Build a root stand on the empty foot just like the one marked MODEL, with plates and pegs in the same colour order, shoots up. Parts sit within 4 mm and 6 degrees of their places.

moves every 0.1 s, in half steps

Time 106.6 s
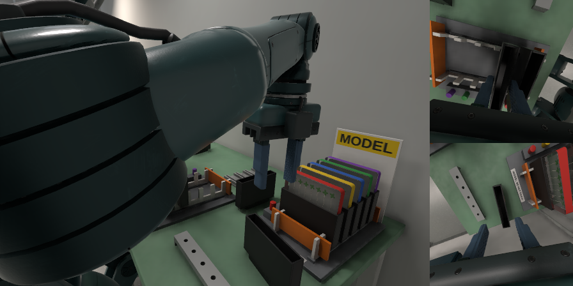C517 R525545331499600500592501539050e483509273 L472565390501600499415500447030e451489460

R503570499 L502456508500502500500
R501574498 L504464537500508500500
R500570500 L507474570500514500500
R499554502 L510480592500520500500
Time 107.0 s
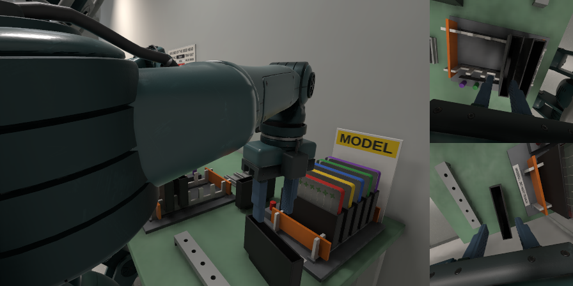C517 R525561331499600500592501539050e480509271 L473557398501600499413501451030e446486468

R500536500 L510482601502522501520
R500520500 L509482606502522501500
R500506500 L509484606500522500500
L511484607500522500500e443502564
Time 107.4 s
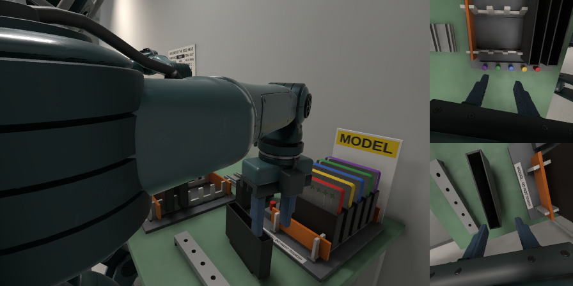C517 R525566331499600500592501539050e480509271 L476553421501600499406501467050e435487485

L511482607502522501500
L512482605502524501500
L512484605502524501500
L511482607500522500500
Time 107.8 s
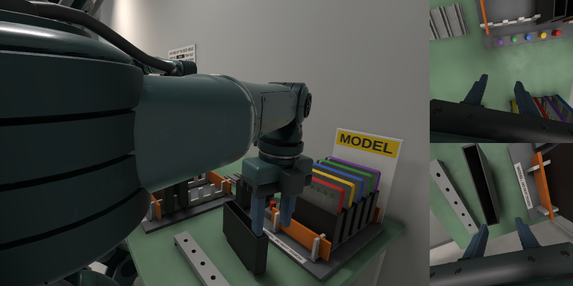C517 R525566331499600500592501539050e480508271 L479549445501600500401501484050e423488496

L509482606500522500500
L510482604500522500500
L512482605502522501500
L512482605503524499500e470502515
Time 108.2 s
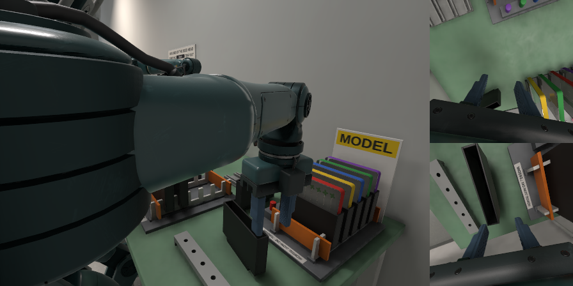C517 R525566331499600500592501539050e480508271 L481545468500600499400500500050e413491503

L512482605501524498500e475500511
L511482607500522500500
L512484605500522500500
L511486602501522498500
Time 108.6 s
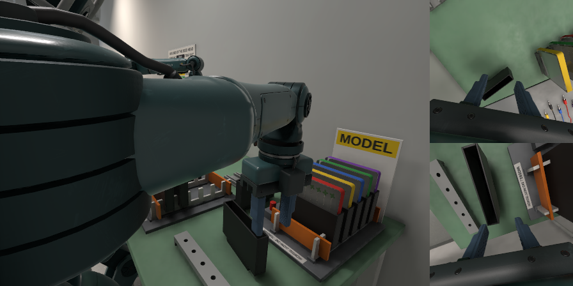C517 R525566331499600500592500539050e480509271 L484541491501600499402501518050e409492505

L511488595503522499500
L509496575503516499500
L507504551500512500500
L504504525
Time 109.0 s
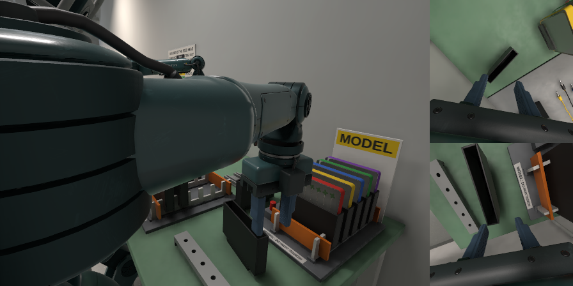C517 R525566331499600500592500539050e480509271 L486540508501600499405501530050e410493505

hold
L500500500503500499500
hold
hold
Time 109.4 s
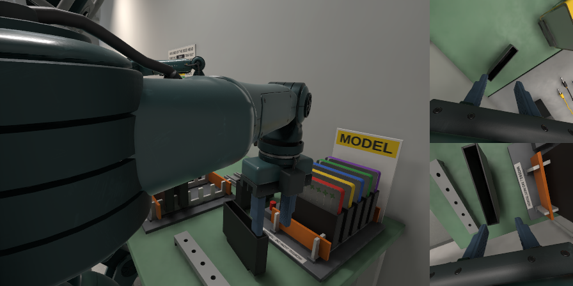C517 R525566331499600500592501539050e480509271 L486540509501600500405501531050e410493505

R489500514
R477500531
R466500545
R461500549
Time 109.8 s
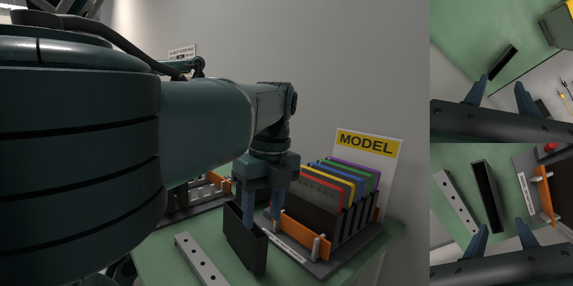C517 R520566337500600500592500539050e483509273 L486540509501600500405501531050e410493505

R466500542
R474500531500500500500
R485500517
hold
